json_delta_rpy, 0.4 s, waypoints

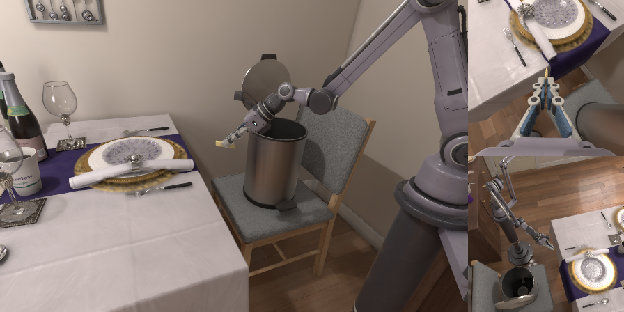R 556 -49 133, 66 15 -74, 22 -98 0, 1. Camera 271 641 504, 31 -81 -49, -92 -38 6

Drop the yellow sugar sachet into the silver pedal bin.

{"arm": {"position": {"x": -41.8, "y": -142.2, "z": -1.6}, "rotation": {"roll": 0.0, "pitch": -0.2, "yaw": -14.7}, "grip": 0.00}}
